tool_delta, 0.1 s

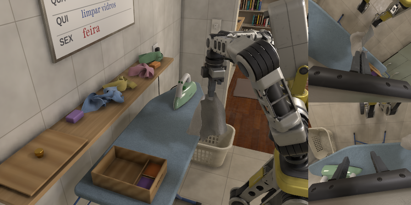R 317 542 1162, 0 100 0, -22 0 -98, 58. L 219 483 905, -1 100 0, 14 0 -99, 2. Base. Camera 1653, -1 50 87, 100 2 0

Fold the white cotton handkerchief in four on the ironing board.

R500500500 L499501508500500482502
